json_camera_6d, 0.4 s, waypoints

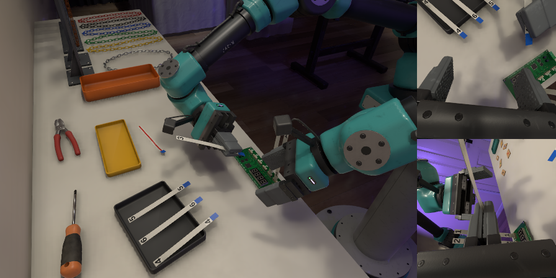R 47 21 584, 50 65 -57, -43 76 48, 0. L 116 74 538, -72 41 56, 26 -59 76, 87. Camera 517, 1 -75 -66
{"right": {"position": [0.047, 0.021, 0.584], "rotation": [-0.751, -0.006, -0.660, -0.431, 0.761, 0.484], "gripper": 0.000}, "left": {"position": [0.116, 0.074, 0.538], "rotation": [-0.647, -0.694, -0.316, 0.260, -0.590, 0.764], "gripper": 0.087}}

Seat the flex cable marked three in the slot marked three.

{"right": {"position": [0.073, 0.012, 0.629], "rotation": [-0.447, -0.240, -0.862, -0.741, 0.639, 0.207], "gripper": 0.000}, "left": {"position": [0.142, 0.094, 0.557], "rotation": [-0.428, -0.852, -0.302, 0.581, -0.515, 0.630], "gripper": 0.094}}
